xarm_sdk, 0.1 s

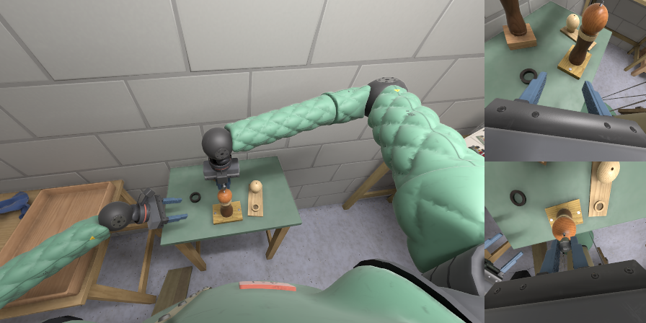R 494 2 240, -1 0 -100, -3 -100 0, 20. L 479 178 141, 28 -77 -57, -94 -34 0, 65. Head -9 49. Camera 138 -8 789, 64 -10 -76, -15 -99 0
right.set_servo_cartesian([494.4, 2.5, 240.3, 180.0, 0.3, -1.7])
right.set_gripper_position(158)
left.set_servo_cartesian([478.6, 178.3, 141.4, -179.9, -55.2, -70.2])
left.set_gripper_position(504)
head.move(-8.8, 49.4)

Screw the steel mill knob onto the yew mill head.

right.set_servo_cartesian([494.6, 3.5, 233.1, 180.0, 0.3, -1.8])
right.set_gripper_position(0)
left.set_servo_cartesian([478.6, 178.4, 141.4, -179.9, -55.2, -70.3])
